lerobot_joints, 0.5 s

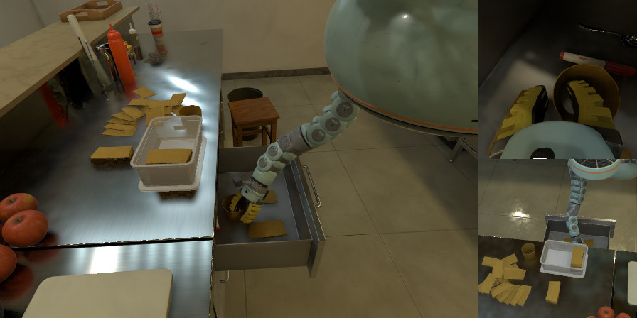R joints -64 0 -7 13 41 -13 86, 171 312 40, -39 54 -74, 81 58 1, 32. Torso joints 689. Camera -386 303 725, 77 0 -63, -3 -100 -5
{"j1.pos": -64.1, "j2.pos": 0.2, "j3.pos": -6.5, "j4.pos": 12.6, "j5.pos": 41.1, "j6.pos": -12.5, "j7.pos": 85.8, "grip.pos": 37, "t1.pos": 689.3}

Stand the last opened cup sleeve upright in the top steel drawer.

{"j1.pos": -66.0, "j2.pos": -3.7, "j3.pos": -7.2, "j4.pos": 20.3, "j5.pos": 29.6, "j6.pos": -17.1, "j7.pos": 102.5, "grip.pos": 34, "t1.pos": 690.9}
